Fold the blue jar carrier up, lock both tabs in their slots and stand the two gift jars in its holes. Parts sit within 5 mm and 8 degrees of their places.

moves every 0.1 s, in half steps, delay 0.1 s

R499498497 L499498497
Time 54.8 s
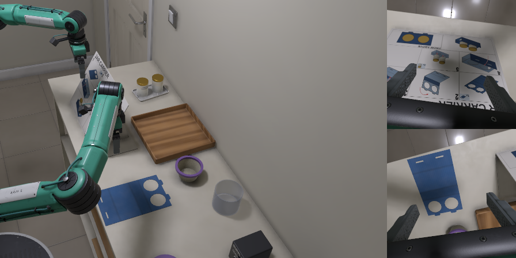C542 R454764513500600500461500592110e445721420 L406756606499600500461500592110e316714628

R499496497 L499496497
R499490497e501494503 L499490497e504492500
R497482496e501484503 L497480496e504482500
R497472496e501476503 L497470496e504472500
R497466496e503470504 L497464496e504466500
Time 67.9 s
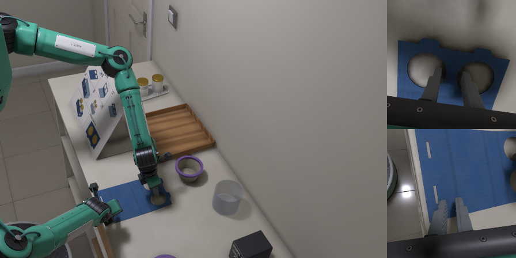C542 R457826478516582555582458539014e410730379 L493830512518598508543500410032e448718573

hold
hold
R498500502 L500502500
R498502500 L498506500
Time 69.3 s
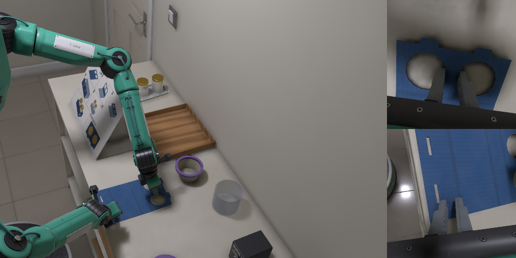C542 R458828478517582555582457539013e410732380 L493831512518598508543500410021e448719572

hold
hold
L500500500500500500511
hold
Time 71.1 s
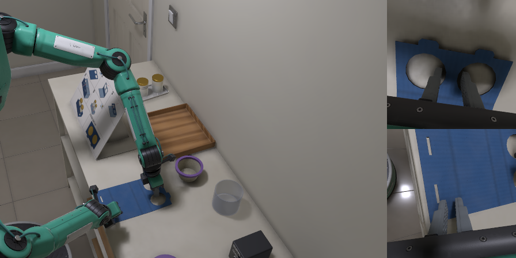C542 R458828478517582555582457539013e410732380 L493832512510599505543500410021e447721573

hold
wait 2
R496506500 L498490500503500492500
R496504500 L498478500507500483500
L496462498512500475500
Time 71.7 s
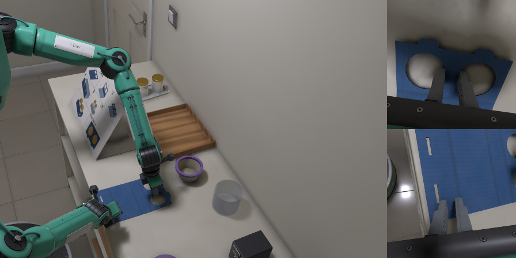C542 R458828478516582555582458539013e410732380 L493830512516598508543500410021e448719573

R496502500 L494452497515500469500
L488446495517500464500e513462487
L483442493517500464500
L479440490517500464500
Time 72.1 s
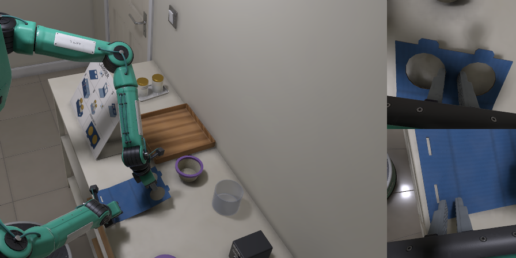C542 R458828478517582555582458539013e410732380 L492821511537591517543500410021e450713572

R496504500 L475442488517500464500
L471444487517500464500
L467448485517500466500
L464450483517500466500e501514466
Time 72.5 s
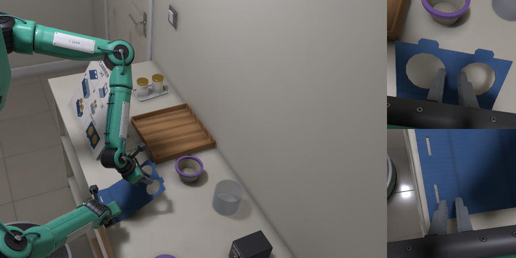C542 R458828478517582555582458539013e410732380 L487809509559576528543500410021e452708567

L462456481517500466500e497526468
R496498500 L471472487514500473500
R494492499 L488490495509500483500
R492474497 L509518505505500491500
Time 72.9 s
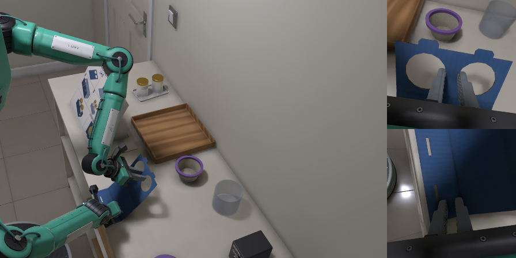C542 R457828478516582555582458539014e410732380 L482801506574558535543500410021e452711560

R487458493500500500516 L525540514
R487454491 L530554517502500498500e485552507
R485462493500500502500 L526558516502500498500e481560508
R483474491498498504500 L517566515502500496500
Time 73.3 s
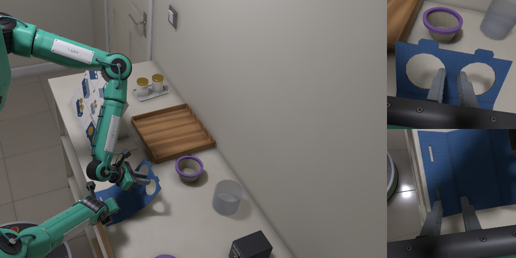C542 R456821476517582555582458539030e409728376 L487810508575556536543500410021e450717560

R479486492498498504500 L513564511
R481494490498500504500 L509552507498500502500
R481494490498500504500 L506536503495500510500
R483494493 L507524505488500527500
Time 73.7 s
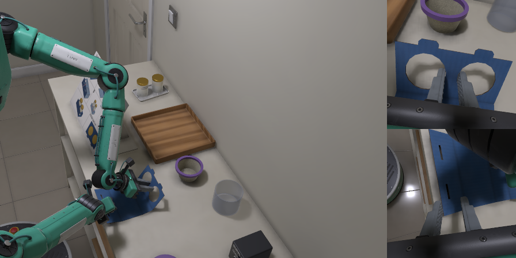C542 R452818474514583554583461540030e408726373 L490822510575556536543500410021e447727559

R486496495498498502500 L509518507481500540500
L511514509478500546500
L509514505478500542500
L504508504485500529500e502484524
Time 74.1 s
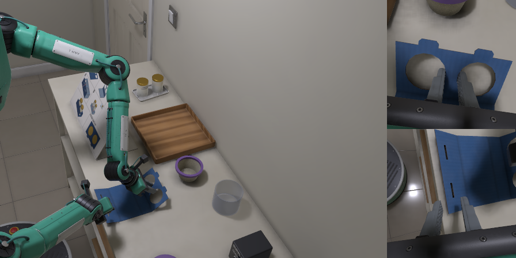C542 R450817473512584553583462541030e407725371 L492826511556578527543500410021e447724566

L502502500491502515500
L498500500
R496498500
hold
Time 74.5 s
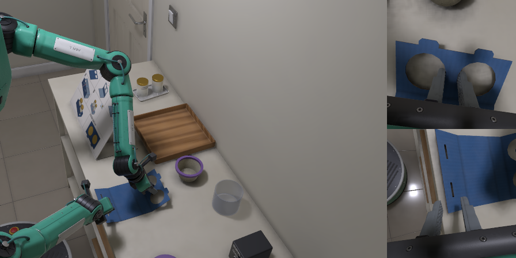C542 R450818473512584553583462541030e407725371 L492827511547585522543500410021e447722570

hold
R500510502
R504524502
R506538503
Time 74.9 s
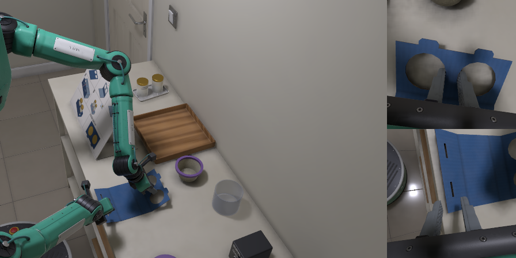C542 R451819473512584553583462541030e407725372 L492827511547585522543500410021e447722570

R510540505498500500500
R513522509496500504500
R515498509495502509500e522492526
R515480511493500517500e531480527
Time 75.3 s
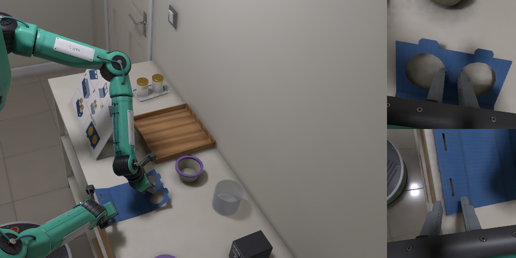C542 R454825475509585551585466541030e410728377 L492827511548585522543500410021e447722570

R515474509490500523500
R519470512488500525500 L498498500
R523472514488500523500
R526478516488500523500
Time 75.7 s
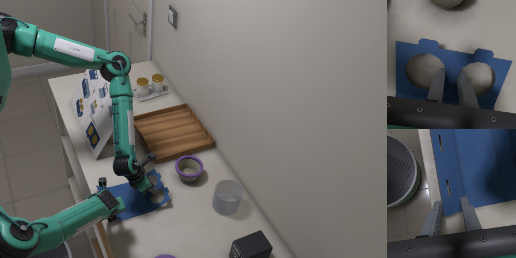C542 R457821476496589545589482543030e415725382 L493827512548585523543500410021e447722570

R524482516488500523500
R521486514492500519500
R515492509495500512500
R506496503
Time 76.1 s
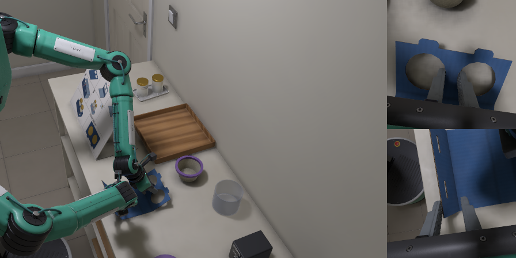C542 R462818478482590539590499544030e421723391 L493827512548585523543500410021e447722570

hold
R498498500
R498498500500500500470
hold
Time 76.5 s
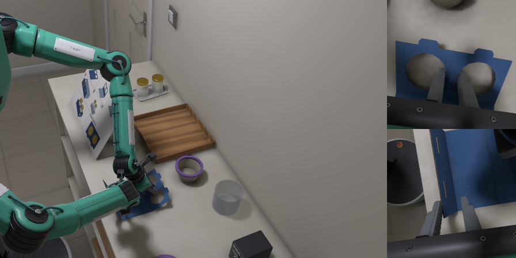C542 R462818479481590538590500544030e421724393 L492827511548585523543500410021e447722570

hold
R498500500
hold
hold
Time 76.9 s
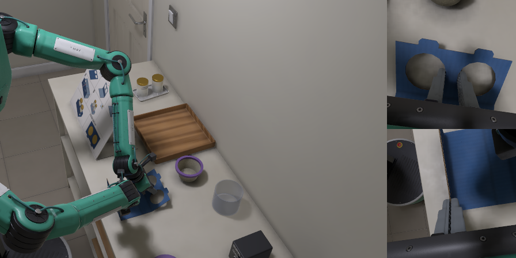C542 R462818479481590538590500544001e421724393 L492827511547585522543500410021e447722570

hold
R498498498498500500500 L498498500500498500517
hold
L498498500
L498498500
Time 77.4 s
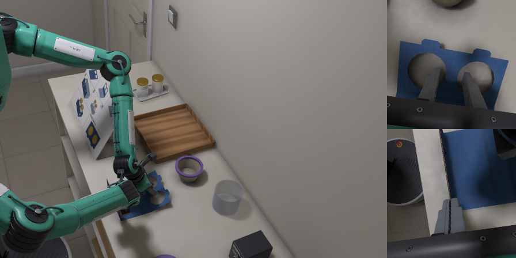C542 R462817479481590538590500544001e421724393 L492827511547585523543500410038e447722570

L494490499
L488478495
L490466495496502504500
R496500500 L500460500491502513500
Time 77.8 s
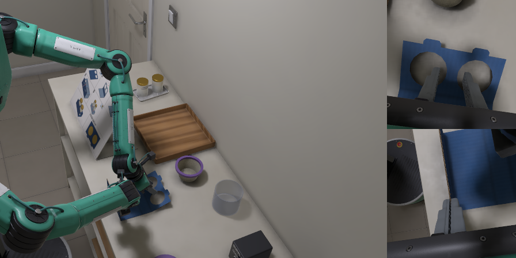C542 R463817479481590538590500544001e421724393 L491823510546586522543500410038e448720572

L515462511484502522528
L528466516480502528500
L542474524481502532500
R498500500 L557484529485502535500
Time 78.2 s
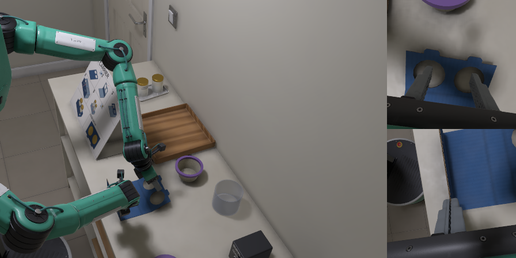C542 R462818479481590538590500544001e421724393 L497817514530595510542497409066e448714580

L563500529487500535500
R498502498 L556518525489498533500
R498502498 L536540517490500527500
L509560507492500521500e495552446
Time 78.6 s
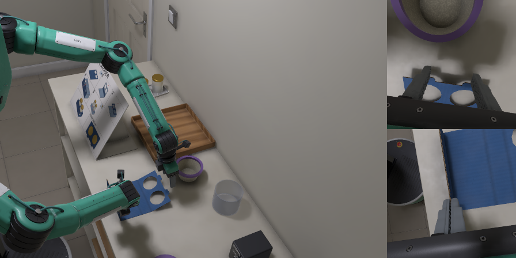C542 R462818479481590538590500544001e421724393 L508819518508600503543499410066e448716578

L490556497495500512500
L481530492
L477496490
L475472490500500500500
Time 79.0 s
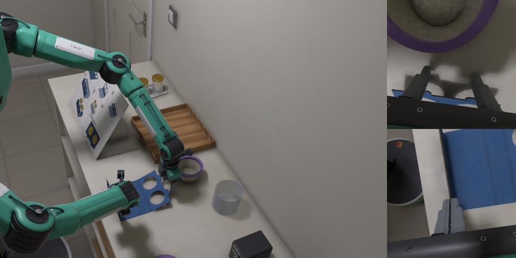C542 R462818479481590538590500544001e421724393 L506828518500600500543500410066e447724571

L471458489498500500500
R498500500 L464452483496500496500
L450458476493500495500
L439470471491502491500
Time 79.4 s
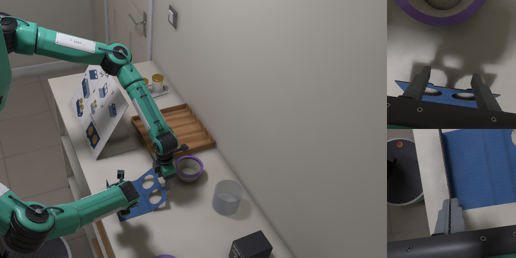C542 R462818479481590538590501544001e421724393 L499819515503600498543497410066e447717580

L429482468489502491500e495486533
L425490467488500495500
L423496465490500499500
L423502465492500501500
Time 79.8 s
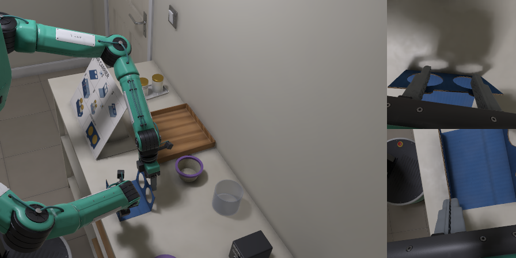C542 R462818479480590538590501544001e421724393 L486816509507599490543488410066e446715586

L427502466494500505478
L433502470495502510500
L448504475492502519472
L463506485488500527500
